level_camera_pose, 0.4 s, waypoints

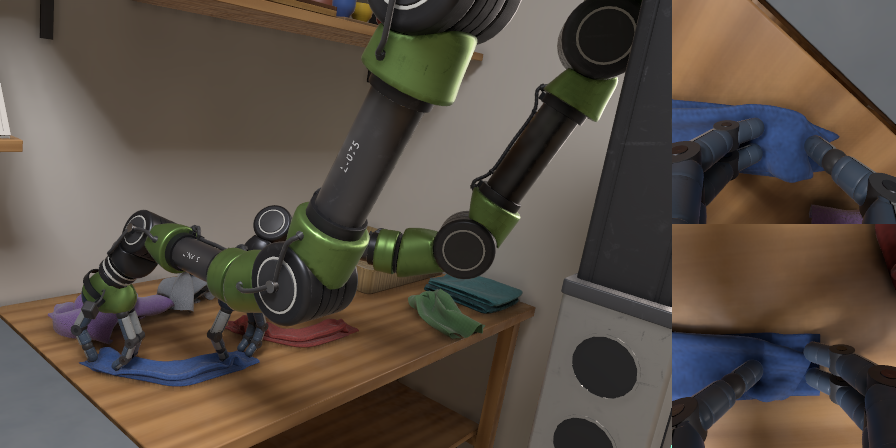R -120 511 1034, 0 100 0, 67 0 74, 33, tips 0 -26 145, 12 24 146, -12 24 146. L -328 511 952, 0 100 0, -99 0 14, 32, tips 0 25 146, 12 -24 146, -12 -24 146. Base. Camera 533, 3 23 97, 99 -13 0
R470628509500600500567500574033t500500500i500500500m500500500 L418628488500600500401500514032t500500500i500500500m500500500 B500500500

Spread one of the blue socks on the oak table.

R470624509500600500567500574039t500497500i500504500m500504500 L418624488500600500401500514039t500504500i500496500m500496500
